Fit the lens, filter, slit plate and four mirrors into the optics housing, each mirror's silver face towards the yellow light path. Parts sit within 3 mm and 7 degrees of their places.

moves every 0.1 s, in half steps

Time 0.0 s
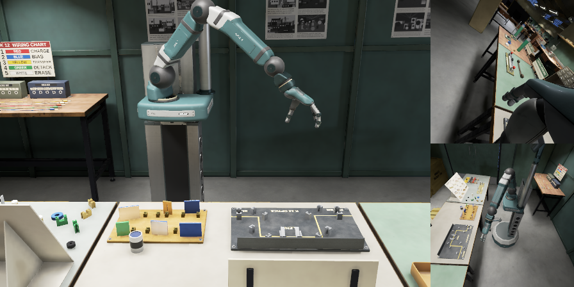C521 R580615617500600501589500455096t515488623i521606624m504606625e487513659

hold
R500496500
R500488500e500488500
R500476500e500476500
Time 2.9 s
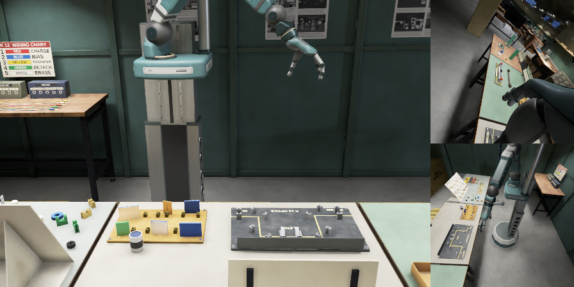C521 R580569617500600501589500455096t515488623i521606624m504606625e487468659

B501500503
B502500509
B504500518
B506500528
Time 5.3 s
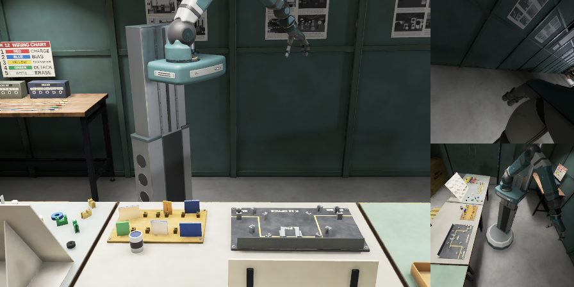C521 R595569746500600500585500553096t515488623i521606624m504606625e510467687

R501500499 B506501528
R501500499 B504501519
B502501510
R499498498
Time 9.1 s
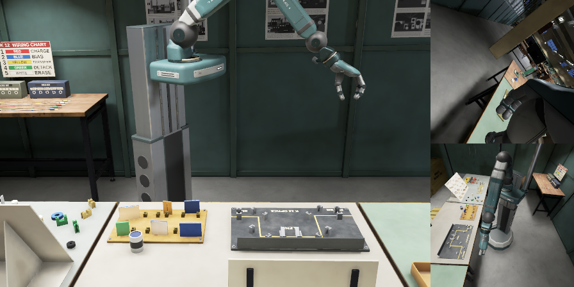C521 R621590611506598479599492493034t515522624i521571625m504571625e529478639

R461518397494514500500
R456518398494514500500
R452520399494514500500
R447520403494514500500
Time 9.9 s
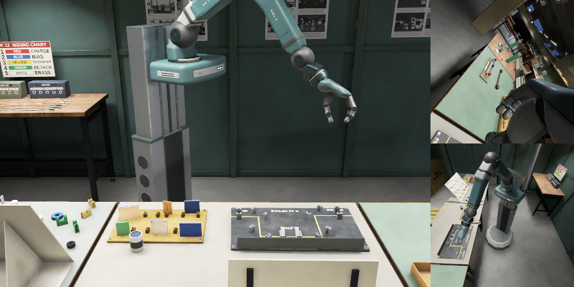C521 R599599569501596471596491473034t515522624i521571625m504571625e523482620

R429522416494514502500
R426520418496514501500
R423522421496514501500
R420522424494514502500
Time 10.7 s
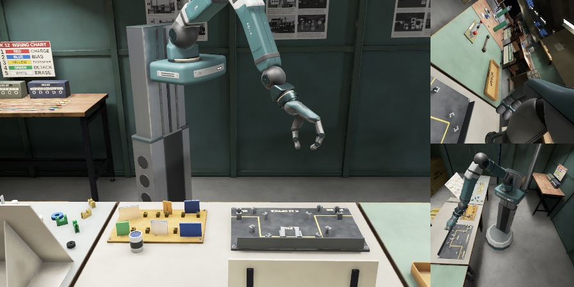C521 R565609536491593464588490453034t515522624i521571625m504571625e512488603

R409524441494514502500
R405524446495514504500
R403524451495514504500
R402524455495516504500
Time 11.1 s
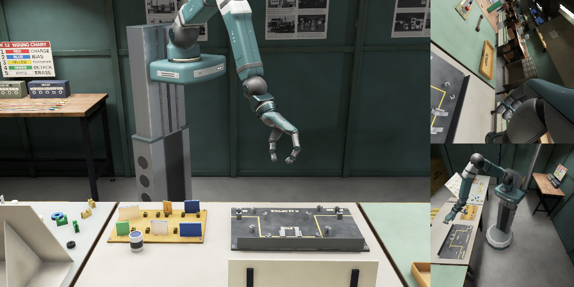C521 R547613526486592462583490445034t515522624i521571625m504571625e505491595

R399526457495516504500
R398526463495516504500
R396528467495514504500
R396528470495514504500
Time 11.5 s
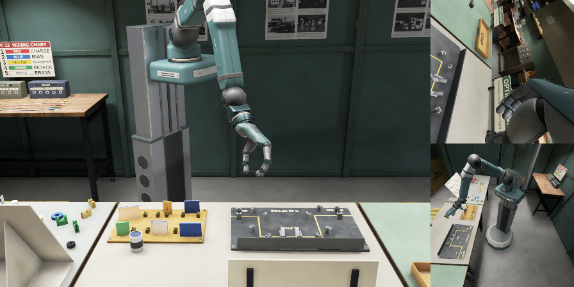C521 R522620517478590461575490435034t515522624i521571625m504571625e495495589

R396526475495516504500
R394528480497516505500
R394528482497514505500
R393530488497514505500
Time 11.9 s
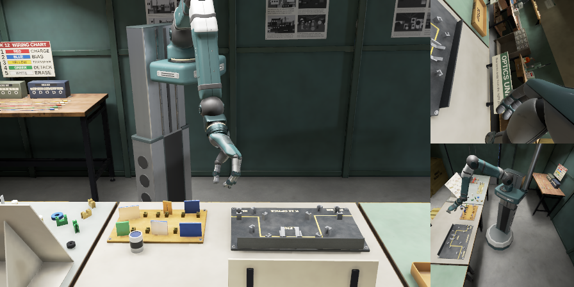C521 R500626512471588462568491427034t515522624i521571625m504571625e485499583

R394530492497516505500
R394532498497516505500
R393530501497516505500
R392532505497516505500
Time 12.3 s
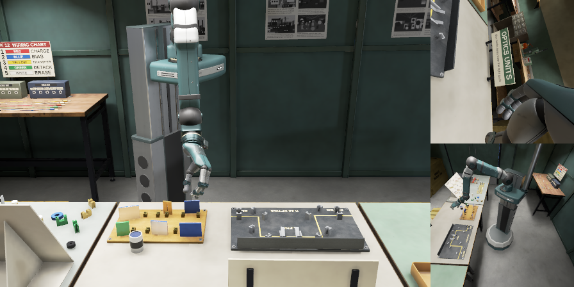C521 R477633511464586464559491420034t515522624i521571625m504571625e474505579

R394532508497516505500
R395534512498514507500
R396536517498514507500
R397536521498516507500
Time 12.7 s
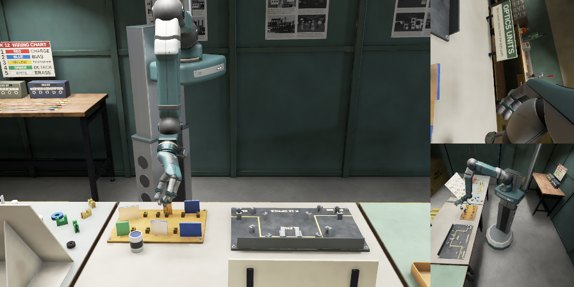C521 R454641514456583467550492413034t515522624i521571625m504571625e461512577

R400538524497516505500
R403540527498516507500
R408542528500514506500
R424538525500512506500
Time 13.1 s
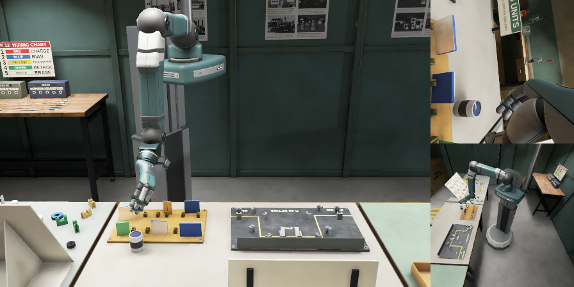C521 R433650520449581472539493408034t515522624i521571625m504571625e449520577

R440534519498510504500
R463526512500506503500
R480518507
R490510503500502500500
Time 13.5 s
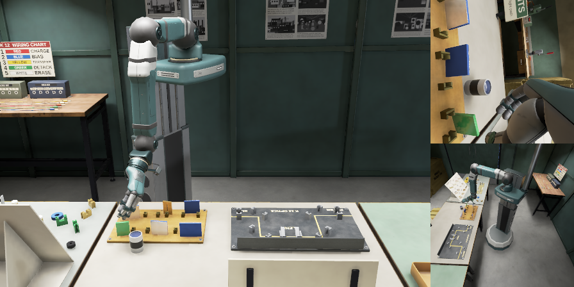C521 R424655522446580474535493407034t515522624i521571625m504571625e444526577

hold
hold
hold
R501504504t500506500i500495500m500496500
R501512507502502499500
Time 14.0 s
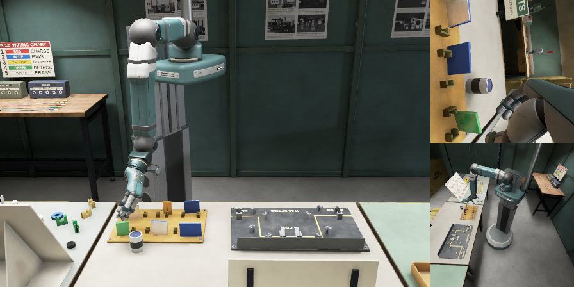C521 R423656523446580474534493406032t515523624i521570625m504570625e443527577

R500526506t500505500i500495500m500496500
R498536501t500505500i500495500m500495500
R501540502t500504500i500495500
R501538502t500504500i500495500m500495500
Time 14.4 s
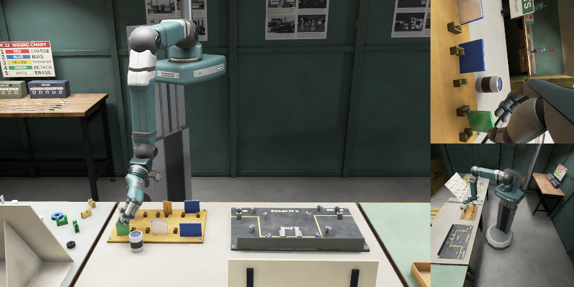C521 R423664524446581475534494406018t515530624i521563625m504564625e443534577

R502528499t500504500i500495500m500495500
R502518499t500504500i500495500m500495500
Rt500505500i500495500m500495500
Rt500505500i500495500m500495500
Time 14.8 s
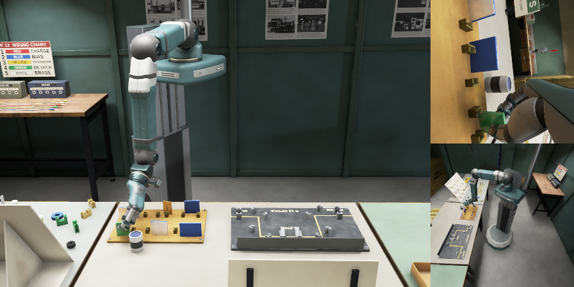C521 R423668524446581475534493406008t516535625i521557626m504558625e443538577

R500500500t500505500i500494500m500495500
Rm500495500
Rt500503499i500498499m500499500
Rt501507497i500496498m500500499
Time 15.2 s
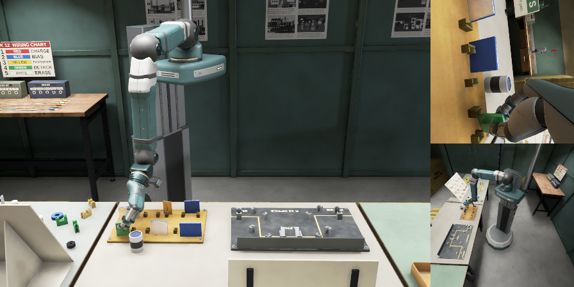C521 R423668524446580475534493406003t515536625i521554626m504554626e443538577

Rt501511496i499494497m500499498
Rt501510497
Rm500497499
Ri500494498
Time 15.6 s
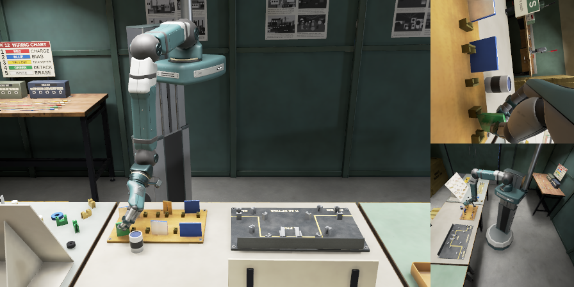C521 R423668524446581475534493406002t515538624i521554625m504555625e443538577

hold
hold
R500484500
R500466500
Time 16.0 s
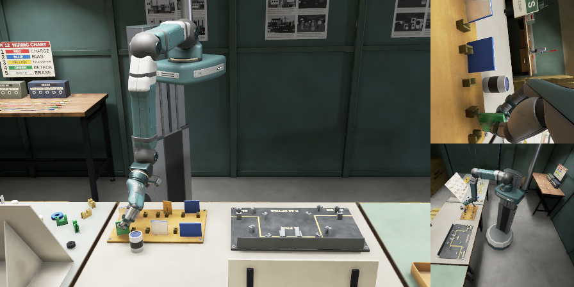C521 R423666524446580475534493406002t515538624i521554626m504555625e443537577

R500442500
R503424500
R513430502500498500500
R525446505500496500500
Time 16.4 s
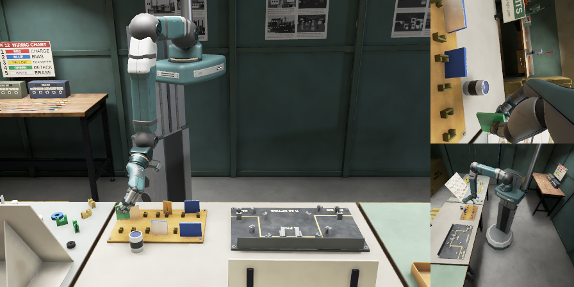C521 R425651524447581474535493407002t515538624i521554626m504555625e444523577

R543470508500492500500
R563490510500488500500
R583498511500484500500
R597500515500480500500
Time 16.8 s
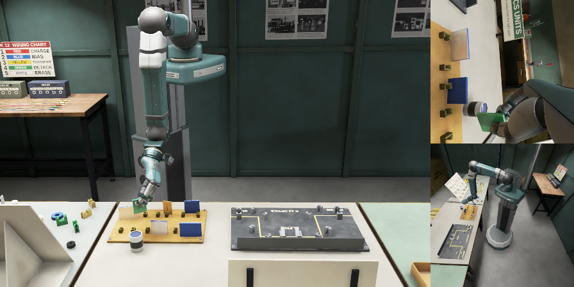C521 R441649526450580469544493411002t515538624i521554626m504555625e452518576

R604500517500478500500
R605500516500478500500
R604502517500478500500
R605502516500476500500
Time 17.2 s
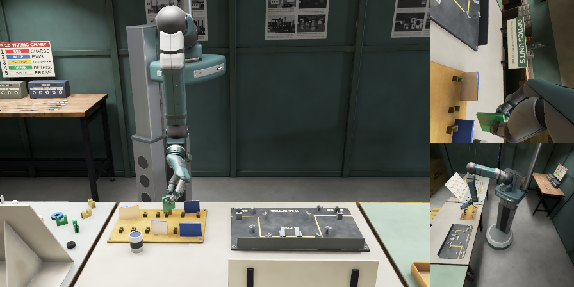C521 R463649530455580461559493420002t515538624i521554626m504555625e465518575

R605500516500476500500
R605500516500476500500
R606500518500476500500
R605500519500476500500
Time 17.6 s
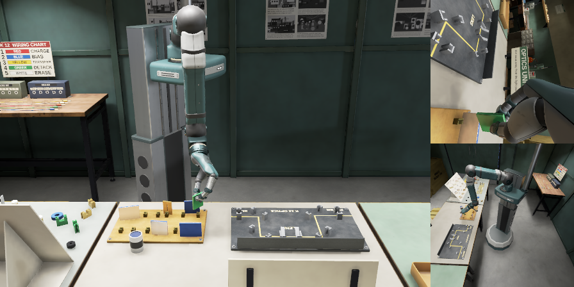C521 R486649533463580453573493432002t515538624i521554626m504555625e480518576

R606500518499476498500
R605500516499476498500
R605500516500476500500
R604500517500476500500
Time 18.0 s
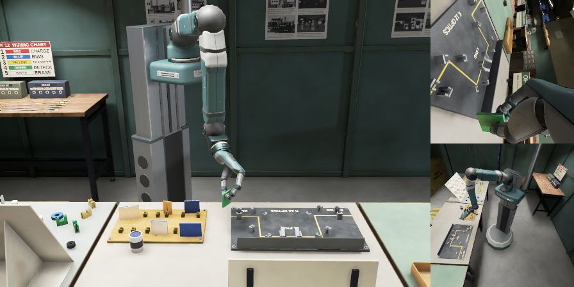C521 R509649536472580447584493446002t515538624i521554626m504555625e495518580

R605500516500478500500
R606500518500478500500
R606500518499478498500
R605500519499480498500
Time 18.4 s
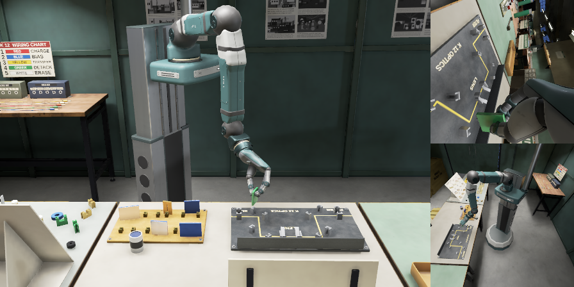C521 R532649539481579442592493461002t515538624i521554626m504555625e508519585

R605500519502480499500
R606498518500480500500
R605498516500480500500
R604500517500482500500
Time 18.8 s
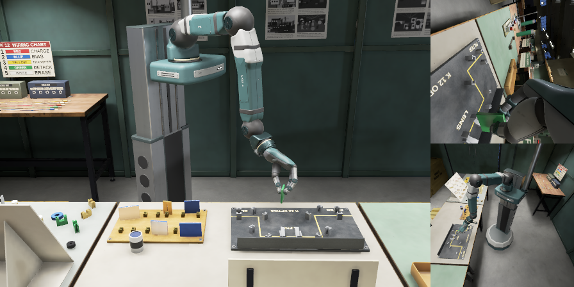C521 R555649542490579440597493475002t515538624i521554626m504555625e518520592

R605500519499482498500
R605498519499484498500
R605498519500484500500
R604500517500484500500
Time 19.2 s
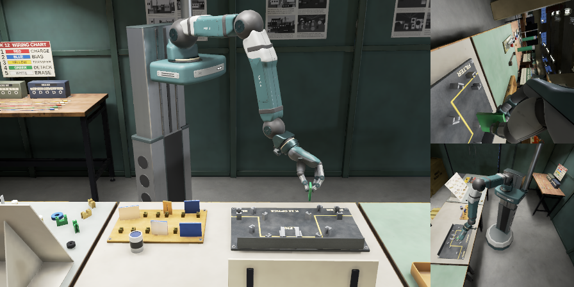C521 R578649546498579439599493487002t515538624i521554626m504555625e527523599

R601500517499486498500
R595500517499488498500
R581506515500490500500
R562514511500492500500
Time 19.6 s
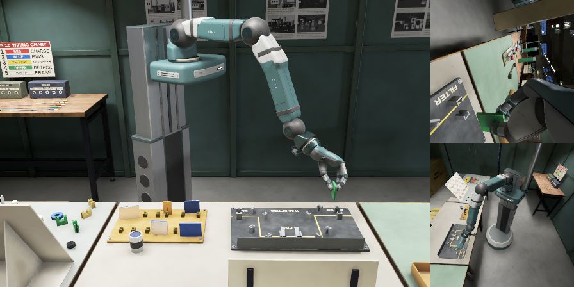C521 R597650548503579439600493496002t515538624i521554626m504555625e533529605

R537530510
R518542506
R508538504499498498500
R503526503
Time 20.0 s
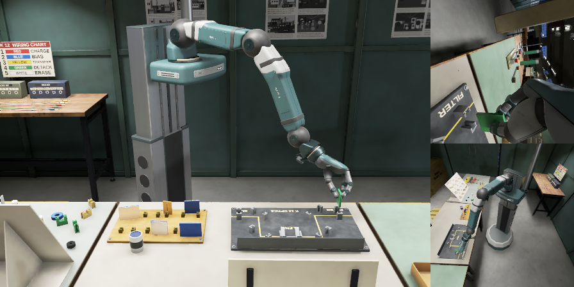C521 R600658549505579439600493498002t515538624i521554626m504555625e534539606

R501512502500500500500
hold
hold
hold
R501504502499500498500
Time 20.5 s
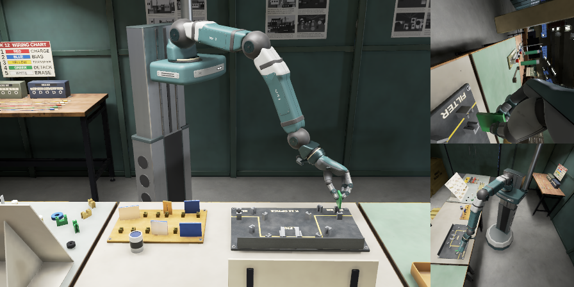C521 R601659549505579439600493498002t515538624i521554626m504555625e534541606

R501510502
R500514500t502508497m500496498
R498514501
R500512500499500498500
